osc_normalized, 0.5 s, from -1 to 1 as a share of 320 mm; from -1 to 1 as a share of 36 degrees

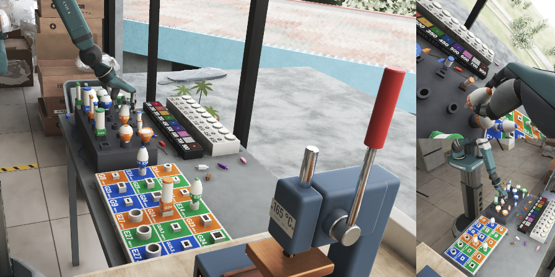R 143 573 199, 0 0 -100, 17 99 0, 15, tips 15 26 124, 15 70 125, 7 43 68. Base. Camera 1548 176 787, -80 43 -42, 43 90 10

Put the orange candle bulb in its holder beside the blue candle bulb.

[0.180, 0.101, 0.156, 0.004, -0.005, -0.128, 0.98, 0.001, -0.016, 0.004, -0.001, 0.016, 0.003, 0.000, 0.003, -0.004, 0.000, 0.000, 0.000]
